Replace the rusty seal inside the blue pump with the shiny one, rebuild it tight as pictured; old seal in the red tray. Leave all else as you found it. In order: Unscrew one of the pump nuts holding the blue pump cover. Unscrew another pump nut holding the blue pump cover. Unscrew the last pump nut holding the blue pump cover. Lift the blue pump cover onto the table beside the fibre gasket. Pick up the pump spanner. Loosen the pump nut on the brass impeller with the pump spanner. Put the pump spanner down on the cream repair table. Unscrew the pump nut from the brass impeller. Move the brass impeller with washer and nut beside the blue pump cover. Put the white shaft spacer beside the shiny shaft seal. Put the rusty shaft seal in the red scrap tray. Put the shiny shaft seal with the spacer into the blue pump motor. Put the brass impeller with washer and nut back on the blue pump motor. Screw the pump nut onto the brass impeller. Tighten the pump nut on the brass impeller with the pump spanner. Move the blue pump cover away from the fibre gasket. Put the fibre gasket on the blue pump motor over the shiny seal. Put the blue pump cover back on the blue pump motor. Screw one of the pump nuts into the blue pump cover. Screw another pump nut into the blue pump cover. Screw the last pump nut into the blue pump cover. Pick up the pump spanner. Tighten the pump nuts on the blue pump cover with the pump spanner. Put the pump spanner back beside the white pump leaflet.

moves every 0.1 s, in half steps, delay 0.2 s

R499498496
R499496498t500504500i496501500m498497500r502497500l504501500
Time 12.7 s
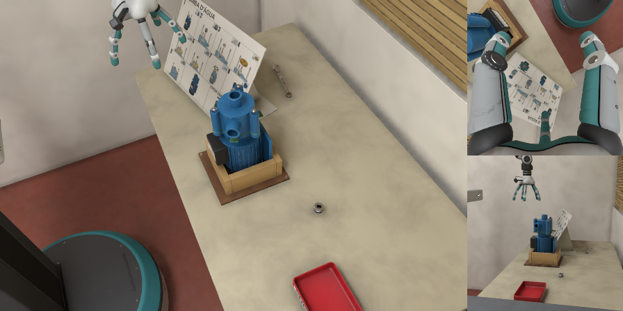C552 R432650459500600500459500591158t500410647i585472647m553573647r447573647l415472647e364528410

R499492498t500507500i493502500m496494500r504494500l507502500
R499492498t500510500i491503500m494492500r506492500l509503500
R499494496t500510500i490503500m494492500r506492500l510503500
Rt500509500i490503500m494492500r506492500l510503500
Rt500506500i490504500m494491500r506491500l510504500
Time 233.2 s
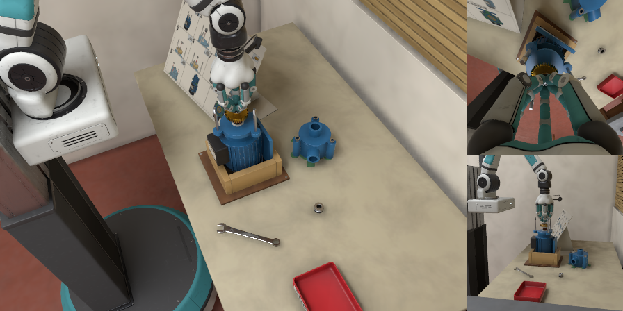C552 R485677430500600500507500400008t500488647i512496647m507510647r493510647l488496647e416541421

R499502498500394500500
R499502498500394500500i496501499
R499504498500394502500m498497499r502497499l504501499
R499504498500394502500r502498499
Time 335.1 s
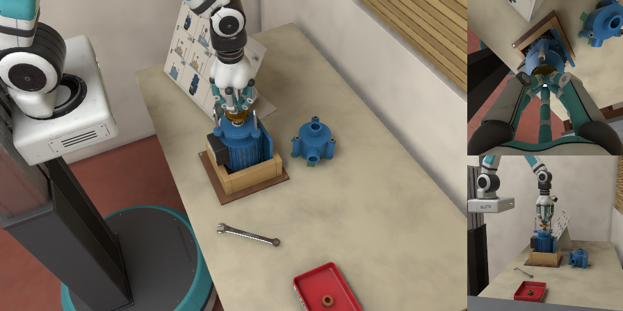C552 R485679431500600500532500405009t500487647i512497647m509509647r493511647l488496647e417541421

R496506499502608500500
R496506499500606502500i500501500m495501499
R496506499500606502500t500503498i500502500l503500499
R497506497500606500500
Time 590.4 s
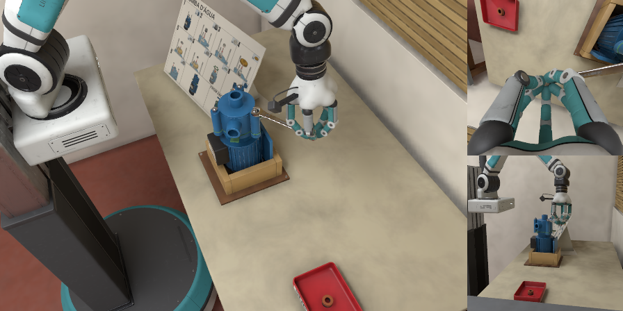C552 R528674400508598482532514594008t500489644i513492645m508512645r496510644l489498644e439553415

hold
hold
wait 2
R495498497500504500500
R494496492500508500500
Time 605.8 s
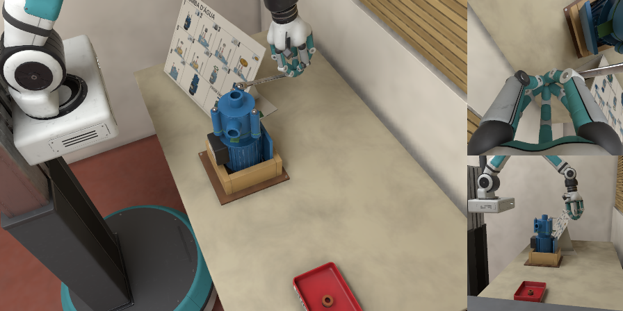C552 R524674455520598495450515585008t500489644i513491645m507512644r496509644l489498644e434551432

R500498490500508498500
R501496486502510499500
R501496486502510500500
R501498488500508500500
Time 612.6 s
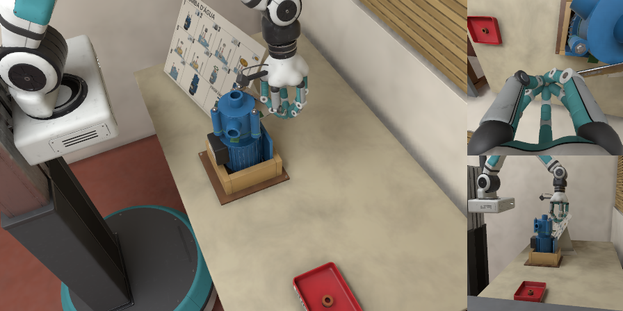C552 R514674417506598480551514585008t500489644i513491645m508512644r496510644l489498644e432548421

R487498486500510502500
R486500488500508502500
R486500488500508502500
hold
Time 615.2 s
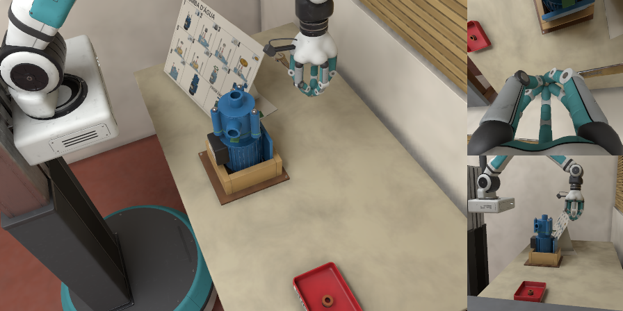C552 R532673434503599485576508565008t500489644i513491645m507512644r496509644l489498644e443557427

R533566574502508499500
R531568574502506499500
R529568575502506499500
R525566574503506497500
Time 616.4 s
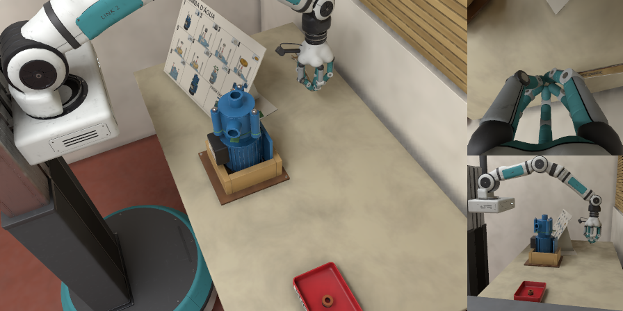C552 R540715484502599488587505550008t500489644i513491645m507512644r496509644l489498644e462596453

R452548560
R456548553502502500500
R471548536502502500500
R483550518
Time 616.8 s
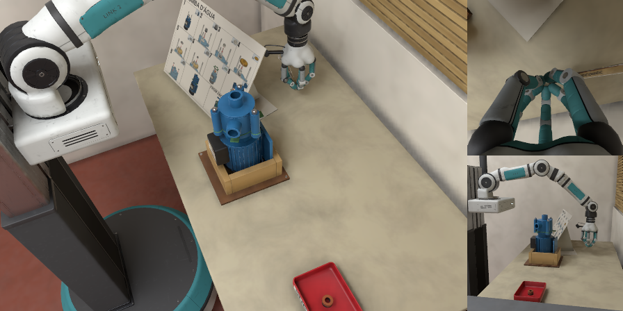C552 R529726498502599489588504548008t500489644i513491645m507512644r496509644l489498644e459601461

R495540505
R498528500
R499514498
R497510497
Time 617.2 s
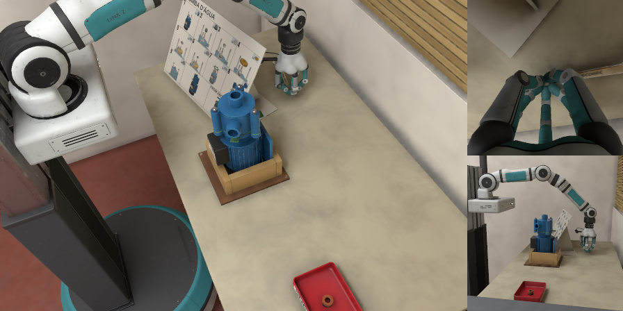C552 R526736502502599489588504547008t500489644i513491645m507512644r496509644l489498644e458609465

R499504498t500510493i484509488m491485488r508486488l516504488
Rt500497499i498504497m500498497r498500498l500499497
Rt500487502i509501501m507507502r491510502l489495502
Rt500486503i511500502m508509503r490511503l486495503
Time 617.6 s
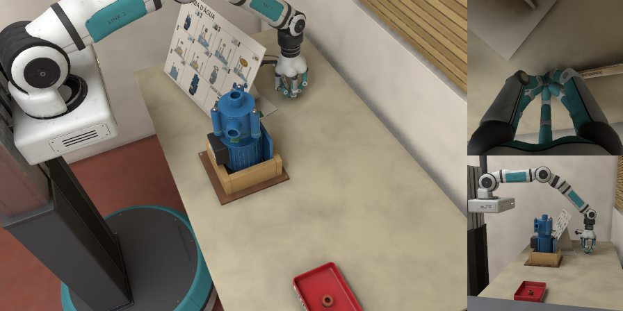C552 R526738502502599489588504547008t500488644i514491645m507512644r495509644l489498644e459611465

Rt500485504i511501502m508509503r491511504
Rt500494502i506500502m504505502r496505502l494498502
Rt500499500i501501500m501501500
Rt500502500i499500500
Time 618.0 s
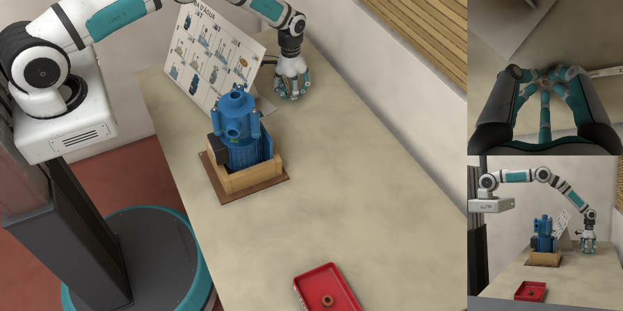C552 R526739502502599489588504547034t500474647i524492646m515521646r486520646l477493646e459611465

hold
Rt500501500
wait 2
R499474498t500499500i501500500m501501500r499501500l499499500
R501450494
R515440481502500500500
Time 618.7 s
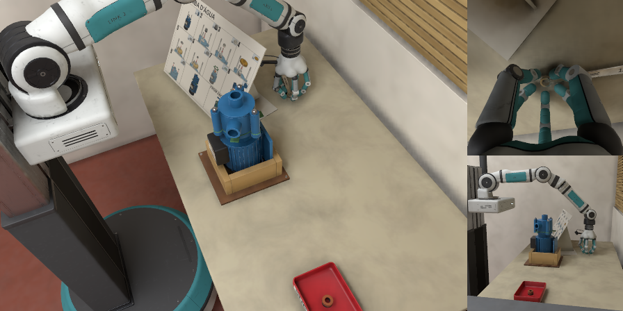C552 R526738502502599489588504547035t500475647i524492647m515521646r485520647l476492647e459611465

R528442464504498501500i501500500
R542436448506494501500
R546428439506494501500t500499500i501500500r499501500l499500500
R541420436506494501500t500495500i504498500m502503500r497504500l496499500
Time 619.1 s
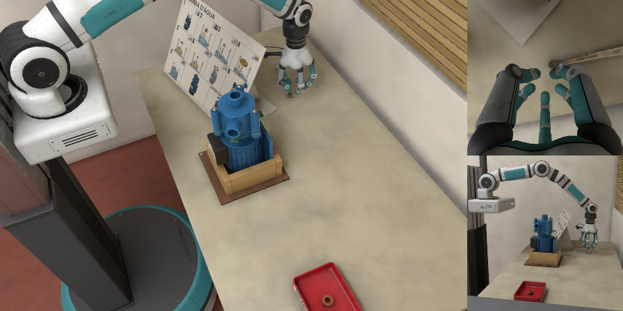C552 R530726497502600491587503548037t500474647i525492647m516522646r485521647l475492647e459603461

R532414436506494501500t500492500i508497500m504506500r495506500l492498500
R522406435506494501500t500489500i510497500m506509500r494508500l490497500
R514402435504494501500t500489500i511497500m507510500r493509500l489496500
R508400436503494503500r495507500l492497500
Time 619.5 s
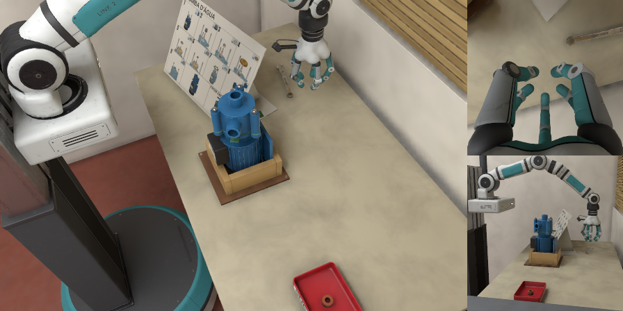C552 R539709484501600496585501552047t500468647i530490646m518525646r481525647l470490647e460592452

R505400437503494503500i505498500
R506408442502494500500
R504420450502494500500
R503442464
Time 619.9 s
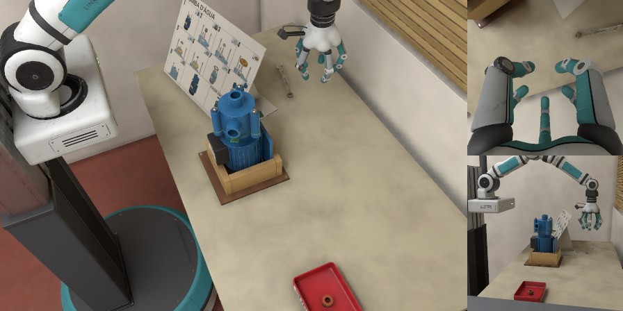C552 R541687470501600499583500556066t500459647i539487647m524534646r476533647l461487647e456577442

R502464476501498502500
R501480488
R500486492
hold
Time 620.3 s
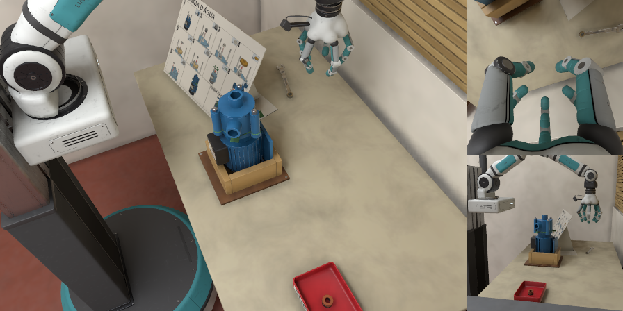C552 R542677464500600500581500559067t500459647i539487647m524534646r476533647l461487647e453571437

hold
R499498498
hold
hold
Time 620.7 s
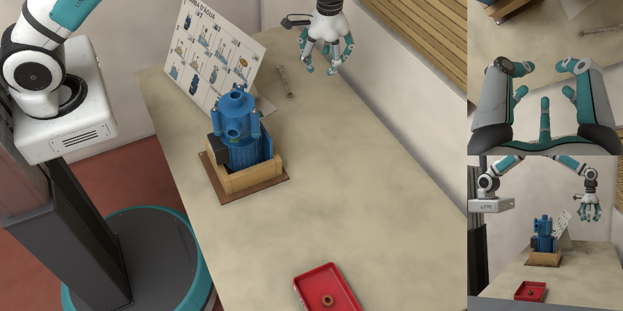C552 R542676463500600500581500559067t500459647i539487647m524534646r476533647l461487647e453570436

hold
hold
hold
hold
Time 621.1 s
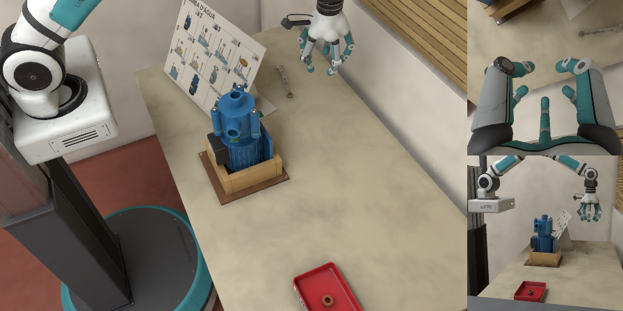C552 R542676463500600500581500559067t500459647i539487647m524534646r476533647l461487647e453570436

hold
hold
hold
hold
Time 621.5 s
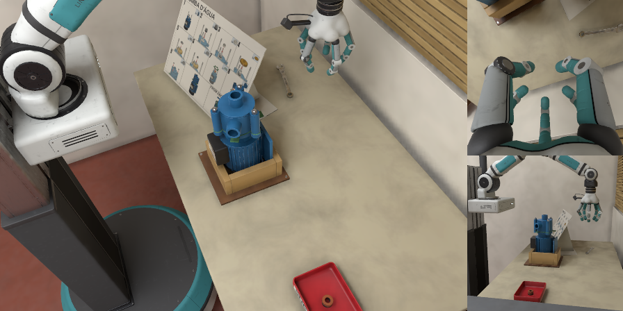C552 R542676463500600500581500559067t500459647i539487647m524534646r476533647l461487647e453570436

done
